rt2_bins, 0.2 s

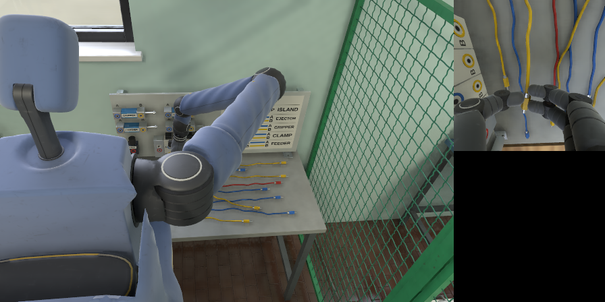R 775 -193 90, 3 14 -99, -99 15 0, 5, tips 0 -20 159, 15 7 161, -15 8 161. Base. Camera -428 -253 1289, 73 -11 -68, -11 -99 5

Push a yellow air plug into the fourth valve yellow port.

0 126 118 130 127 130 99 255 128 130 128 128 127 127 128 127 128 128 128 128
